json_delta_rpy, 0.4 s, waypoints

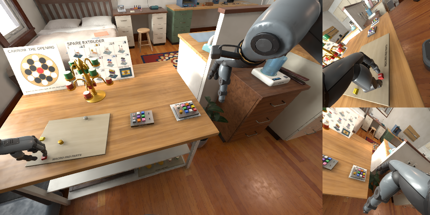R 493 -154 1142, 0 0 -100, 100 0 0, 96, tips 17 -13 122, 29 106 124, 6 107 125, -18 107 121. L 347 562 837, 1 -4 -100, -69 72 -4, 9, tips 17 -29 123, 25 -64 125, 6 -44 75, -13 -40 66. Camera 130 6 1405, 69 5 -72, 7 -100 0

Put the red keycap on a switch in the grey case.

{"right": {"position": {"x": 0.2, "y": 0.0, "z": -0.1}}, "left": {"position": {"x": 5.3, "y": -5.6, "z": -14.1}, "rotation": {"roll": 0.0, "pitch": 0.0, "yaw": -0.5}, "thumb": {"thumb_x": 0.0, "thumb_y": -0.5, "thumb_z": 0.0}, "index": {"index_x": -0.5, "index_y": 0.0, "index_z": 0.0}, "middle": {"middle_x": 0.0, "middle_y": 0.0, "middle_z": 0.1}, "ring": {"ring_x": -0.1, "ring_y": 0.0, "ring_z": 0.1}}}
